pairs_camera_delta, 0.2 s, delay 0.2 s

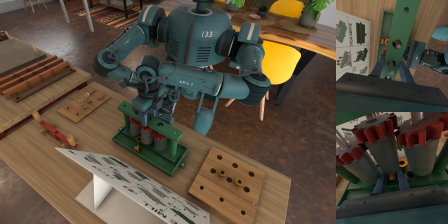R -75 110 761, -43 86 -27, -89 -35 28, 28. L -71 24 660, -8 68 73, 53 -59 61, 40. Base. Camera 1475, 5 -70 -72

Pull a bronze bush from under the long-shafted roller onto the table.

R: position x=+0 y=-4 z=-2 rotation rx=+0.3 ry=+0.0 rz=+0.0 grip=-28 | L: position x=+0 y=-5 z=-4 rotation rx=-0.1 ry=+0.2 rz=-0.9 grip=-39 | base forward=+0 left=+0 turn_left=+0.0
